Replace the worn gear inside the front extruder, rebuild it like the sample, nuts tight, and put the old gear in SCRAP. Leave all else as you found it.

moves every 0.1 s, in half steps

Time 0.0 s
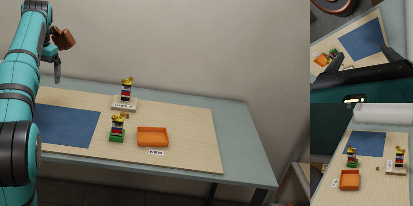C532 R418640490500600500403500526110

R501498498
E510510
E534535
E566568
E593596
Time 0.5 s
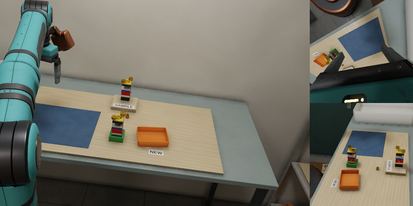C532 R418640490500600500403500526110

E603606
E590593
E560562
hold
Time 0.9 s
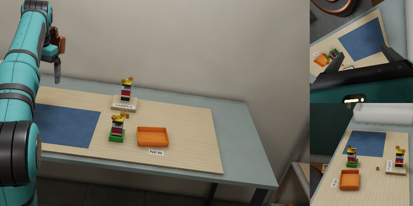C532 R418640490500600500403500526110

hold
hold
hold
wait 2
E500502
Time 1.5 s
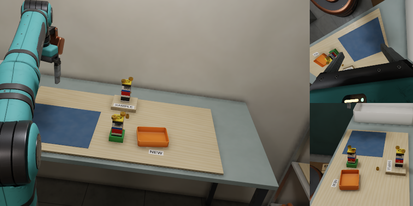C532 R418640490500600500403500526110

E500512
E500524
E500530
E500524
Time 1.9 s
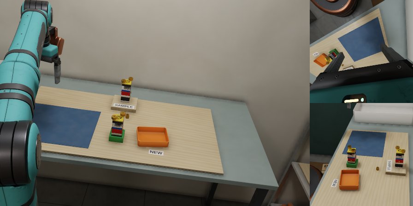C532 R418640490500600500403500526110

hold
hold
hold
hold
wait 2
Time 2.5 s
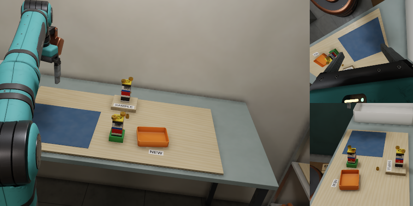C532 R418640490500600500403500526110

R516502500500520500460
R538508502500542500460
R567518508500572500460
R589524511500594500460
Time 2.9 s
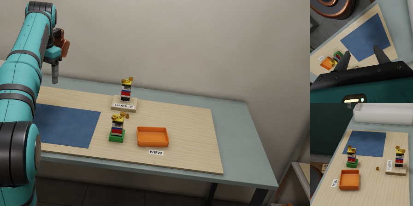C532 R423641491500600500410500543067

R602530514500610500463
R610532514500618500500
R611534515501622499500
R613534515500624497500
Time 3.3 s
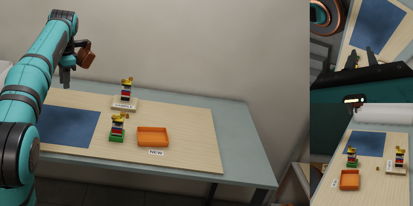C532 R437646493499600500445500584030

R614534516499624497500
R615536515499624497500
R615538515500624498500
R612540515500624498500
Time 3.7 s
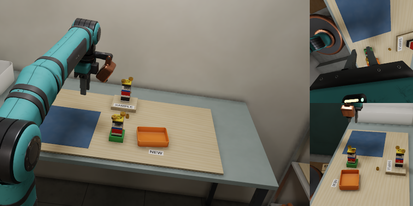C532 R458653497500600500520500598030

R611542516500624500500
R612544516500624500500
R613546515499622498500
R611548514500620497500
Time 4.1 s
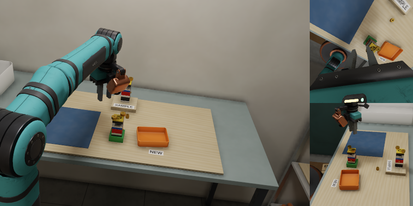C532 R474659499499600500573501569030

R601550514500610497500
R585552513501594498500
R559548506501568498500
R536542504500542500500
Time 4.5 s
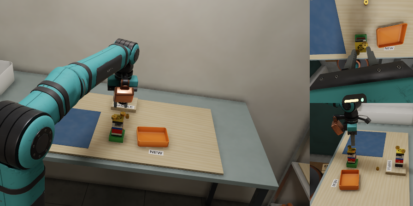C532 R491669502500600500599500511030

R518528500500520500500
hold
hold
hold
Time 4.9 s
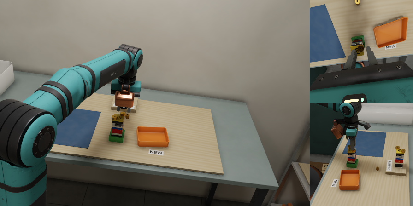C532 R493672502500600500600500502030

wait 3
R498496498
hold
hold
R496512498
R496528500
R496536500
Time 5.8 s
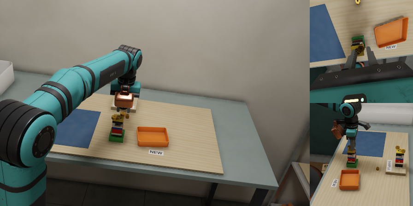C532 R493674502500600500600500503030

R498530500
R498518498
hold
hold
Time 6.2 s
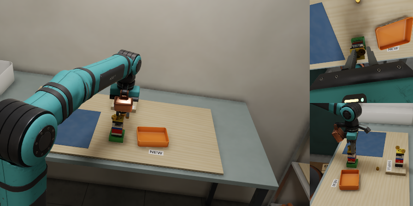C532 R493678502500600500600500503030

R500498498500500498470
hold
hold
hold
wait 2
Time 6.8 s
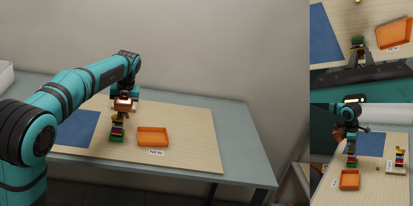C532 R493678502500600500600500503020

R498498498500484500500
R498496498500464500500
R498496498500424500500
R500496498500390500500
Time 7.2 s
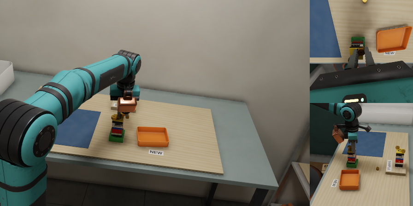C532 R493678502500600500596500526020

R498496498500364500500
R499496497500354500500
R498496499500352500500
R499496499500350500500
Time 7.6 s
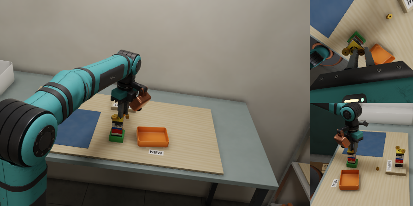C532 R493678502500600500548500588020

R499496498500350500500
R497496499500350500500
R498496498500350500500
R498498498500352500500
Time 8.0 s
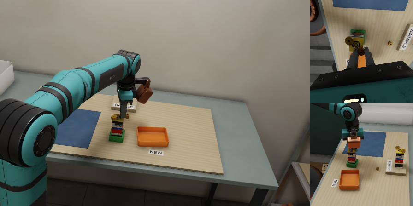C532 R493678502501600500467501594020

R499498498500350502500
R499498497499352502500
R498498496499350502500
R497498497500350500500
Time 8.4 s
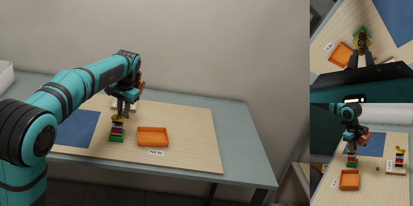C532 R493678502501600500408501539020

R498498496500350500500
R499498496498350501500
R498498498498352502500
R498498498498352502500
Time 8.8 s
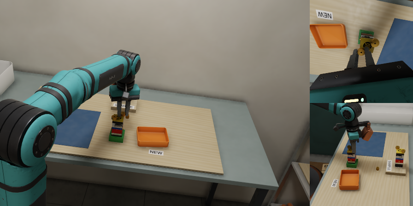C532 R493678502501600500410501457020

R499498497497350501500
R499498497499350502500
R500498497499350501500
R499498498498350501500
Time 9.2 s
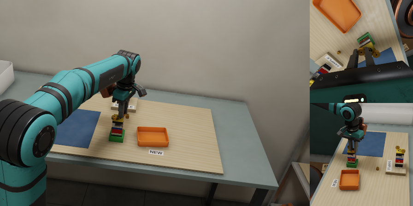C532 R493678502500600501471501404020

R499498498498350501500
R498498498498350500500
R498498498498352500500
R499498498500358500500
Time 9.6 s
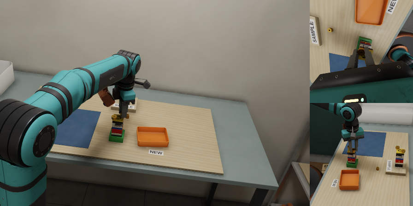C532 R493678502500600500552500414020

R499498497500398500500
R500498497500442500500
hold
hold
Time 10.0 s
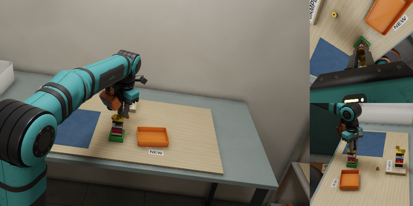C532 R493678502500600500578500438020

hold
hold
R499498498500500500510
hold
hold
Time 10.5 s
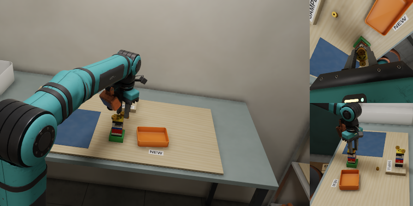C532 R493678502500600500578500438030

hold
R499496498500526500500
R500496497500570500500
R500498497500612500500
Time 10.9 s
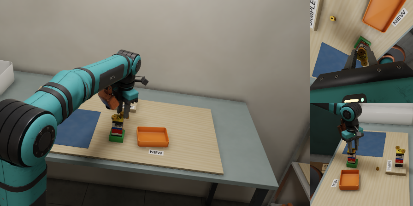C532 R493678502500600500564500423030

R500498497500638500500
R498498499500646500500
R498498499500648500500
R498498498500650500500
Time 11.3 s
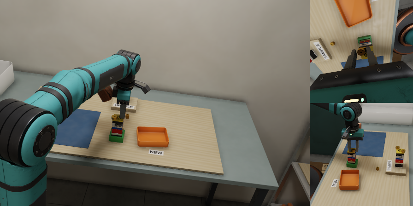C532 R493678502500600500499500400030

R500498498502650500500
R500498498502650500500
R499496498502650499500
R499498498500650500500
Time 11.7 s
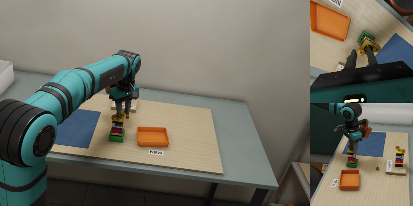C532 R493678502500600500419500442030

R499498499500650500500
R499498497500648500500
R499498497502648501500
R500496498502648500500
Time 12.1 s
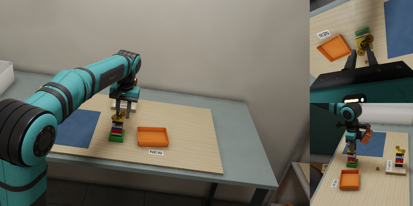C532 R493678502500600500402500521030

R500498498502650500500
R499498498500650500500
R499498498500650500500
R499498499500650500500
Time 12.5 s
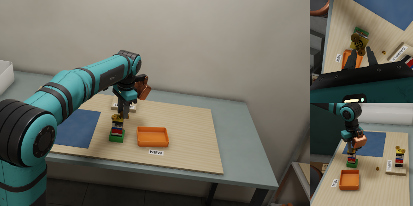C532 R493678502500600500450500587030

R498496499500648500500
R499498497500648500500
R498498498500648500500
R500498498500650500500
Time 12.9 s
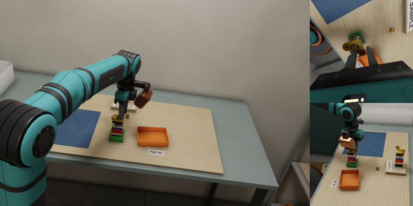C532 R493678502500600501531499595030

R500498498500650500500
R499498498500650500500
R499498498500650500500
R499496499499634501500
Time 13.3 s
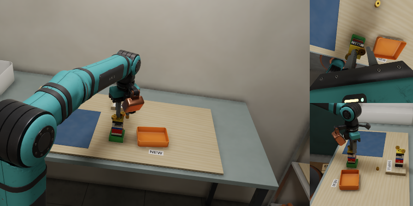C532 R493678502501600500591499540030

R498496499499604502500
R500496500500568500500
hold
R500498498500514500500
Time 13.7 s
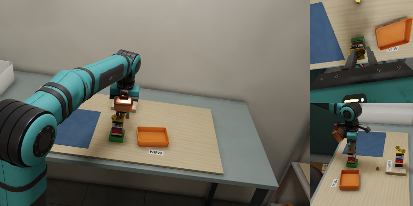C532 R493678502501600500600499503030

hold
R500498498500500500470
hold
hold
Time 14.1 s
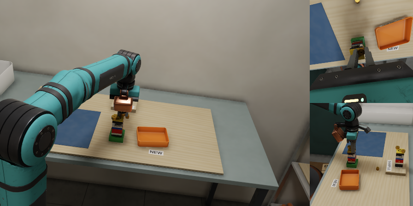C532 R493678502500600500600500502020

hold
R498496498500492500500
R498496498500476500500
R498496498500444500500
R498496498500406500500
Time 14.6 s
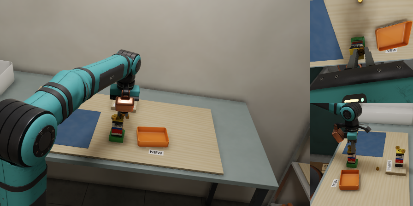C532 R493678502500600500599500513020

R498496498500376500500
R499496498500358500500
R498496499500352500500
R498496499500350500500
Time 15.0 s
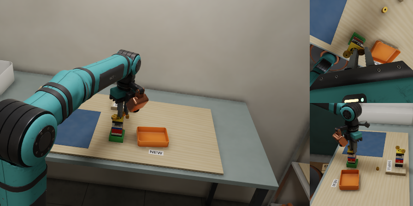C532 R493678502501600500565500576020

R497496497498350501500
R498496496498350501500
R497496497498352501500
R498498498500352500500
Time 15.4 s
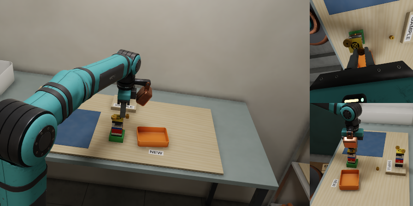C532 R493678502501600500487500599020

R498498498500350500500
R499498497499350502500
R499498497499350502500
R497498497499350501500
